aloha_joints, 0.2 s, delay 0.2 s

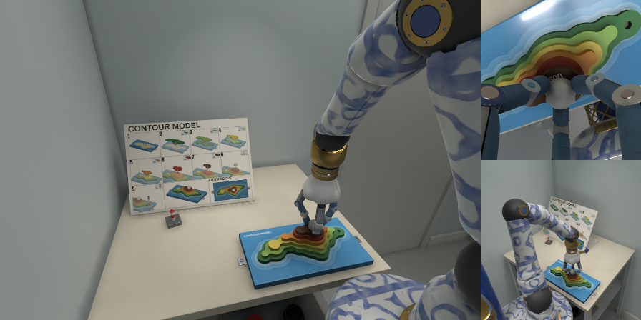R joints -72 25 -67 132 34 44 125, 376 73 92, -1 0 -100, -82 -58 1, 24, tips 0 -20 145, 17 9 146, -17 10 146. Torso joints 519. Base. Camera -49 376 529, 86 -21 -46, -23 -97 1
[-1.251, 0.435, -1.169, 2.301, 0.592, 0.760, 2.189, 0.17, 0.000, -0.020, 0.145, 0.017, 0.009, 0.146, -0.017, 0.010, 0.146, 0.519, 0.000, 0.000, 0.000]

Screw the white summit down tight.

[-1.265, 0.444, -1.192, 2.300, 0.609, 0.771, 2.245, 0.20, 0.000, -0.023, 0.146, 0.020, 0.011, 0.146, -0.019, 0.012, 0.146, 0.519, 0.000, 0.000, 0.000]
